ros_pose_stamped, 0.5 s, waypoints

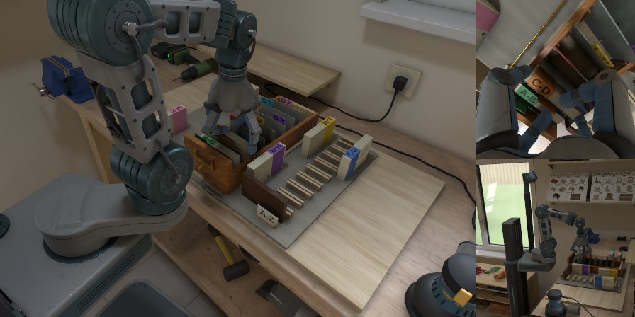R 424 -119 125, 0 3 -100, -16 -99 -3, 119, tips 0 -70 158, 21 0 124, 0 69 160, -21 0 124. Base. Camera -105 -494 604, 63 42 -65, 57 -82 2
pose: {position: {x: 0.4238, y: -0.1193, z: 0.1252}, orientation: {x: -0.997, y: 0.081, z: -0.001, w: 0.013}}
gripper: {position: 0.1195}
thumb: {thumb_x: 0.0000, thumb_y: -0.0698, thumb_z: 0.1584}
index: {index_x: 0.0208, index_y: 0.0000, index_z: 0.1242}
middle: {middle_x: 0.0000, middle_y: 0.0687, middle_z: 0.1598}
ring: {ring_x: -0.0208, ring_y: 0.0000, ring_z: 0.1242}
base: {forward: 0.0000, left: 0.0000, turn_left: 0.000}

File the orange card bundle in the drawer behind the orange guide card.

pose: {position: {x: 0.4240, y: -0.1178, z: 0.1136}, orientation: {x: -0.997, y: 0.081, z: 0.001, w: -0.002}}
gripper: {position: 0.1048}
thumb: {thumb_x: 0.0000, thumb_y: -0.0568, thumb_z: 0.1590}
index: {index_x: 0.0208, index_y: 0.0000, index_z: 0.1248}
middle: {middle_x: 0.0000, middle_y: 0.0496, middle_z: 0.1599}
ring: {ring_x: -0.0208, ring_y: 0.0000, ring_z: 0.1248}
